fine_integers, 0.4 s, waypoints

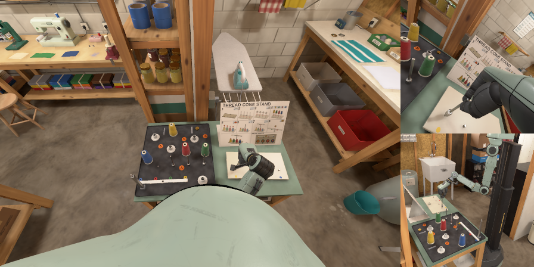R 518 -121 981, 8 1 -100, 99 14 8, 0, tips 20 43 149, 22 64 151, 8 54 76, -14 51 68. Base. Head 12 54. Camera 101 14 1747, 57 12 -81, 20 -98 0
51804,-12109,98071,20185,23355,921,0,2009,4300,14902,2198,6435,15091,802,5426,7605,-1379,5145,6763,0,0,0,2009,9493

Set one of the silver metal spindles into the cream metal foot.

51807,-12072,97829,20183,23350,926,39,2053,5603,14504,2396,5141,14629,803,5436,7607,-1378,5153,6765,0,0,-2,2004,9492
